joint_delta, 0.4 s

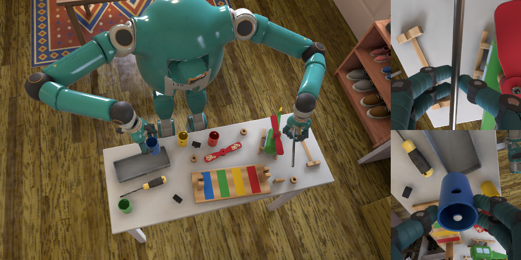R joints 72 81 -47 125 101 -77 -103, 395 -199 217, 8 30 -95, -96 27 0, 36, tips 0 -26 145, 12 27 146, -12 27 146. L joints 43 72 -22 110 -112 100 -78, 453 392 135, 14 14 -98, -41 -89 -18, 5, tips 0 10 145, 12 -11 146, -12 -11 146. Torso joints 466. Base. Camera 853 -198 1238, -42 15 -90, 23 97 6

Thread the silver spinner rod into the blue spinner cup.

R502502502501502499501485t500534484i500472489m500472489 L626481413599531504465495t500489495i500507497m500507497 T499 B500500500
